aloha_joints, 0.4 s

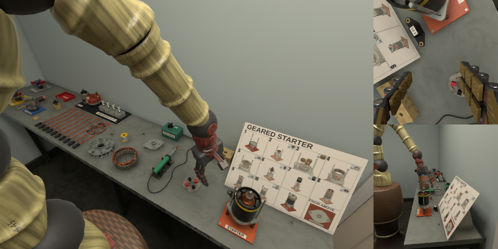R joints 20 -4 29 120 -2 19 -83, 470 -165 165, 27 -11 -96, -86 42 -29, 77. Torso joints 201. Base. Camera 40 -297 710, 69 41 -60, 52 -85 2
[0.354, -0.078, 0.500, 2.097, -0.029, 0.325, -1.448, 0.59, 0.201, 0.000, 0.000, 0.000]

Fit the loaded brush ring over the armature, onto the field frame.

[0.173, 0.094, 0.512, 1.980, -0.047, 0.472, -1.127, 0.56, 0.201, 0.000, 0.000, 0.000]
